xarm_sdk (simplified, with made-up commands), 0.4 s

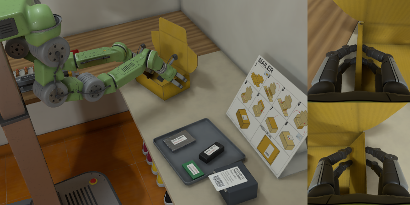R 643 -58 56, 62 13 -78, 20 -98 -1, 29, tips 19 -24 145, 18 22 145, -18 22 145, -18 -25 145. L 598 164 36, 71 16 -68, 22 -98 0, 3, tips 19 11 143, 18 -8 143, -18 -9 143, -18 10 143. Base. Camera -62 -1528 1134, 29 75 -59, 90 -42 -10
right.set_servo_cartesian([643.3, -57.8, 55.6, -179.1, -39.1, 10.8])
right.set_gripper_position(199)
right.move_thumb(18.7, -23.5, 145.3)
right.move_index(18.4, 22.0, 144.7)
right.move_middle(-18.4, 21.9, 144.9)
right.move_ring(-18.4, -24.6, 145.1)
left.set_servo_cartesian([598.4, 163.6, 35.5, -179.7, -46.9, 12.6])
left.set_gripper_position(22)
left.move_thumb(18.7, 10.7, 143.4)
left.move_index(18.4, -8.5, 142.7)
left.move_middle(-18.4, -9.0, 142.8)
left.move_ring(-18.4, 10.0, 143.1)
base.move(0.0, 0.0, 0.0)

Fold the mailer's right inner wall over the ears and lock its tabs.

right.set_servo_cartesian([650.5, -61.7, 48.4, -180.4, -45.9, 11.2])
right.set_gripper_position(50)
right.move_thumb(18.7, -13.7, 142.6)
right.move_index(18.4, 8.6, 141.3)
right.move_middle(-18.4, 8.7, 141.4)
right.move_ring(-18.4, -10.1, 141.6)
left.set_servo_cartesian([596.7, 167.6, 22.7, -179.0, -48.9, 12.3])
left.set_gripper_position(0)
left.move_thumb(18.7, -7.9, 133.5)
left.move_index(18.4, 18.0, 126.6)
left.move_middle(-18.4, 18.9, 126.1)
left.move_ring(-18.4, -17.8, 126.1)
